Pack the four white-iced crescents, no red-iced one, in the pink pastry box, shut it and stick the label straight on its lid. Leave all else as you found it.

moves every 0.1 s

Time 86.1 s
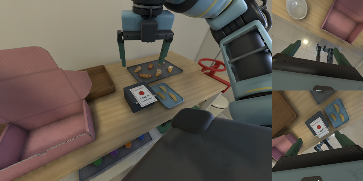C543 R503536321499599514599500511110e572511335 L417536239491599511576500566110e386508171 E459543

hold
R513505518499502500460
R527510537498505500460
R535516547497506500460
R536520548498505500460e537524495
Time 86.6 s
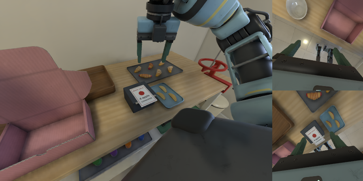C543 R514541336499599511600500505073e581519335 L417536239491599511576500566110e386508171 E459543

R538525551498505500470e537524492
R540527554498505500500e533524491
R541525554498506500500e527521491
R538521552498506500500e520515492
R537516550499505500500
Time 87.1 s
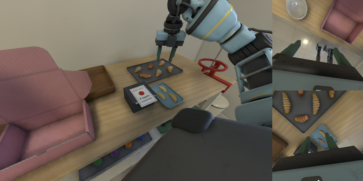C543 R532553361500600506600500496050e598530331 L417537239491599511576500566110e386508171 E459543

R537513551499505500500
R538512553498506500500
R539513554498506500500
R536517550499505500500
R531522545499505500500
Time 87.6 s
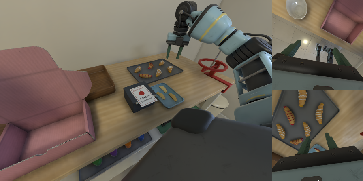C543 R552561389500600502599500486050e598533331 L417536239491599511576500566110e386508171 E459543

R527530541498505500500
R524535536499505500500e487503507
R514524522e492502505
R504508508501501500500e498499500
Re499499501
